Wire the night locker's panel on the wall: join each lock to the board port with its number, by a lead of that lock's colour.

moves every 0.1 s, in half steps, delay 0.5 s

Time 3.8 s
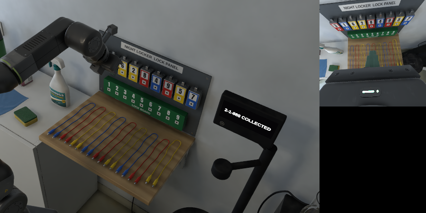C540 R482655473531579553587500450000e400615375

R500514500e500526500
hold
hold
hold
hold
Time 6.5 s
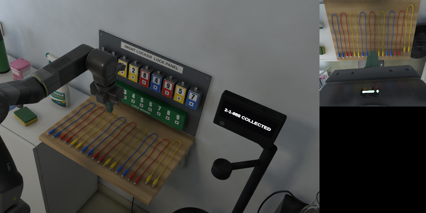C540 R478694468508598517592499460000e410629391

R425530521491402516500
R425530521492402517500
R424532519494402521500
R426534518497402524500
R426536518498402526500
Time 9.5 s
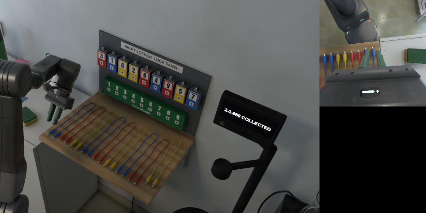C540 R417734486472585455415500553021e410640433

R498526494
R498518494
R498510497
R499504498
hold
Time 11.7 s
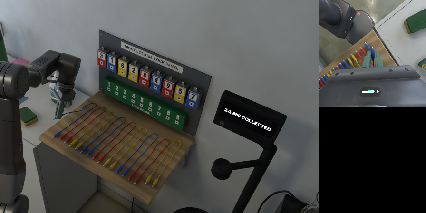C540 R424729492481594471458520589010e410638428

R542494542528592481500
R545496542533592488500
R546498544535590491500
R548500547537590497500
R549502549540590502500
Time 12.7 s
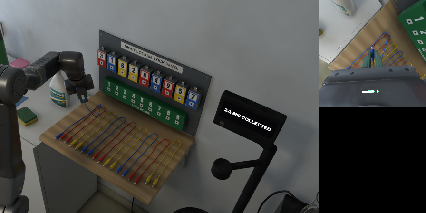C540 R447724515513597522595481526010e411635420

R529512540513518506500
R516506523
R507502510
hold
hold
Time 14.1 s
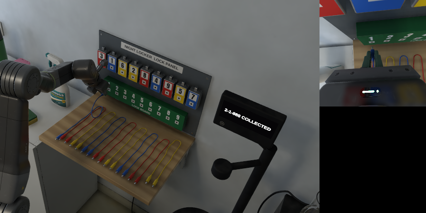C540 R465729536527585546587500450010e416641432

R507498510
R508498512
R509498513
R511498517
R512500518
R511500519
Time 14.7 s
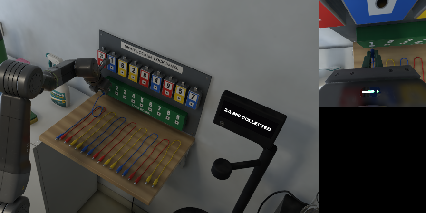C540 R466729539526585545587500450010e417642435

hold
R508500512
hold
hold
R503500505
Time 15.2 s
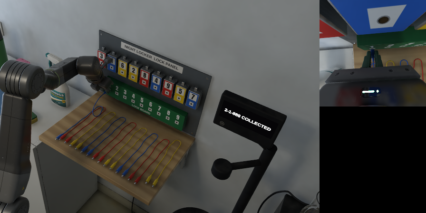C540 R467729541526586544587500450010e418644438

R499500498506500498511
R499500496
R501500497502500499500
R501500497
hold
hold
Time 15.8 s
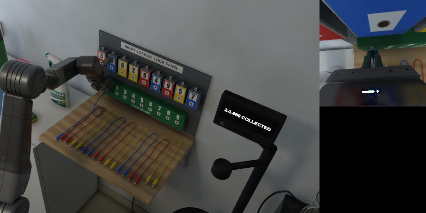C540 R468729541526586544587500450010e418644438

R498492494
R492474481498502501500
R486450461496502501500
R483430427492502503500
R483422399489504505500
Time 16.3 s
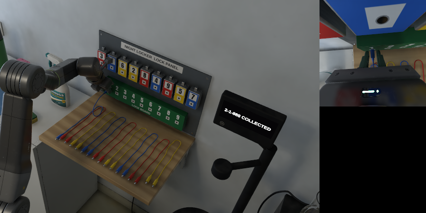C540 R468729541526585545587500450021e418643437

R485422380486504507500
R488430371481502508479
R490436367481500511500
R490442367481500511500
R494448372482500512500
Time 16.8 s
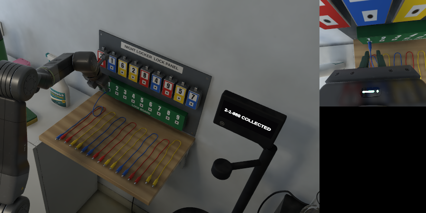C540 R464716527525588540586499448021e415636423

R494454384484498513500
R496466411488496511500
R496478440490496507500
R497490471493498504500
hold
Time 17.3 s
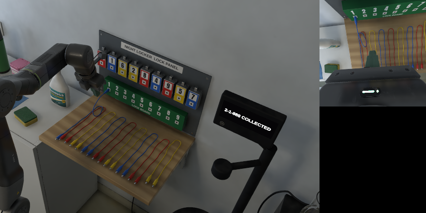C540 R462700493518595526585498448000e410630397

hold
hold
hold
hold
hold
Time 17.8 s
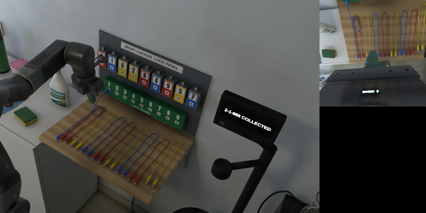C540 R461694479511597520587500450000e407629389

hold
hold
R500500500
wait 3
R494502499493478500500
R491508497484454498500
R487514494480430499500
R484518494477412501500
R481518493477404506500
R478520493478402510500
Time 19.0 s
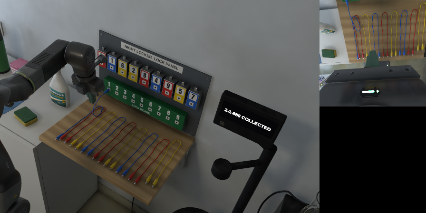C540 R461694479511597520587500450000e407629389

R480522492482402512500
R480522492484404516500
R478524493486404519500
R478526493488402522500
R478526493492404527500
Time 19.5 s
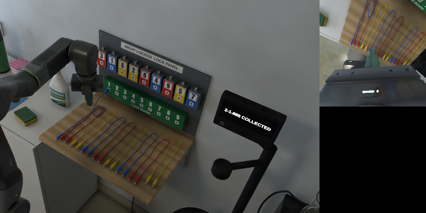C540 R458698478502600506599497514000e410630396

R478526493492404532500
R480530492494406535500
R480534492498408537500
R479538490501408540500
R479544490503410544500
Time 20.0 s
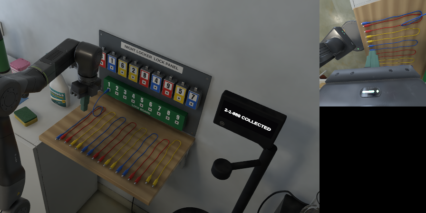C540 R453705476489599487550517585000e413631405

R481552493504416545500
R484556494504428543500
R489552495504452528500
R495544496502478513521
R498526497501492504500
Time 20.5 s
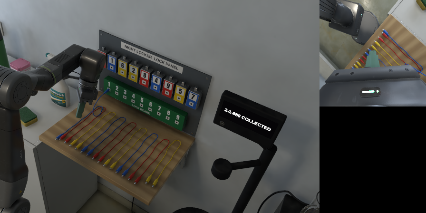C540 R447713475477592468462522590000e416634416

R499512498
R499502498
R499500498
hold
hold
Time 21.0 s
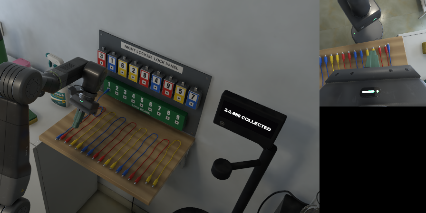C540 R444727473470585456418501557000e420638426

hold
hold
hold
R498498497
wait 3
R497522495500496500500
R494544492500494500500
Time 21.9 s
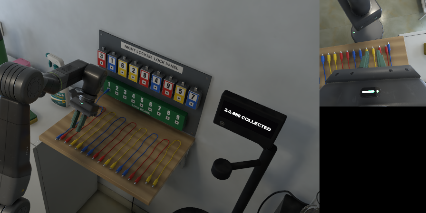C540 R444729474470585456417500556021e420638427

R493554490500492500500
R492552488502492499500
R492546491
R494536494
R498526497
R499518496
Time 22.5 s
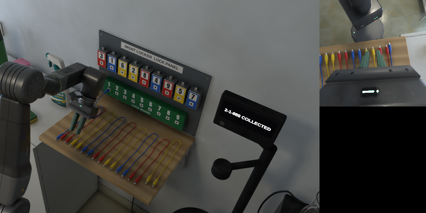C540 R443735472472585455416500554021e420640429

R498510497
R498504497
hold
hold
R499500498500498500479
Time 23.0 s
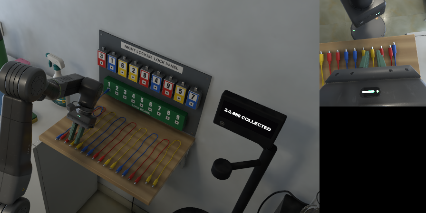C540 R442744471473585454414500551021e420641432

hold
hold
hold
R501500497
hold
hold
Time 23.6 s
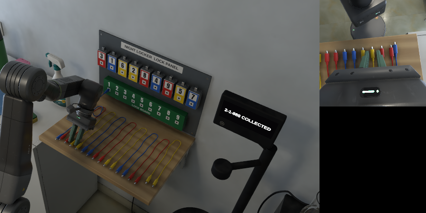C540 R442746471473585455414500551021e420641432

hold
R503470505501510494500
R509438513502524484500
R515424526502546467500
R519430535503568455500
R523446542508582451500
R523460542512586453500
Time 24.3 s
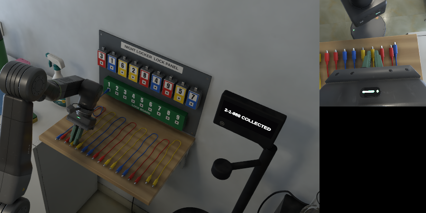C540 R442746471473585454414500551010e420641432

R524472544514588457500
R524478544516590463500
R526484545519590468500
R527488547524590472500
R526492550528592477500
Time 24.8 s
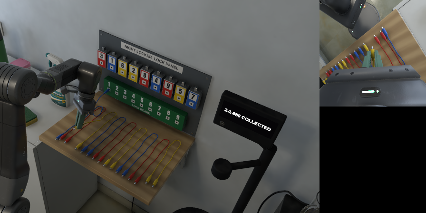C540 R447729480484594471458520588010e417637423

R526494550531592482500
R526498550534592487500
R527498552536592493500
R529500555539590498500
R533502557543588503500
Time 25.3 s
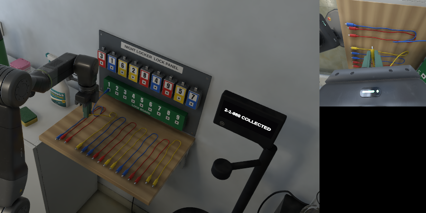C540 R454724492500600495542504591010e415635418

R534506562546586508500
R536508565547584512500
R539512573547580517500
R541514576544570519500
R535514563531544513500
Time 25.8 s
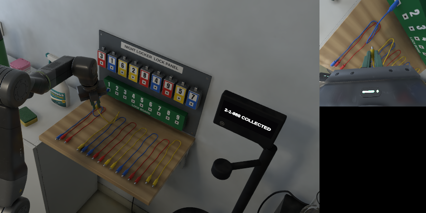C540 R462724507515597521594479526010e415634417

R525512541513518506500
R514508522506504501500
R507502510
hold
hold
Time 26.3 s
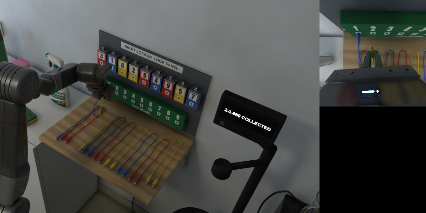C540 R472727526526586544588497453010e417637425

hold
hold
hold
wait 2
R503500505502500499500
R508500512503500498500
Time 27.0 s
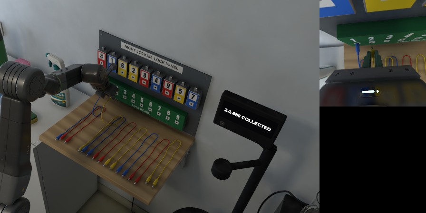C540 R475729531527585546587500450010e420640430

R508498512
R507498510
R507498510
R508500512
R509498513
R510498515
R511498517
R510500515
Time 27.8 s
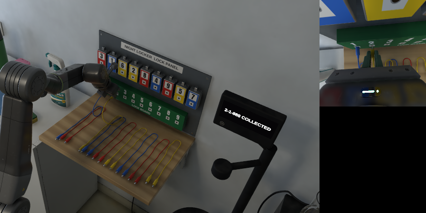C540 R476729533528584547587500450010e420641432

hold
hold
R507500510
hold
hold
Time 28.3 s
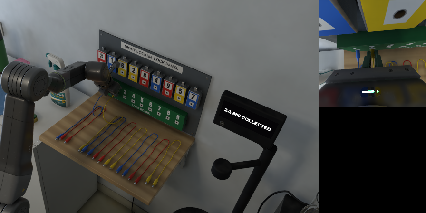C540 R477729536527585546587500450010e422643435

R503500505
R499500498505500497511
R501500497503500498500
R501500497
hold
R497494495
R491476482
R483454463497502502500
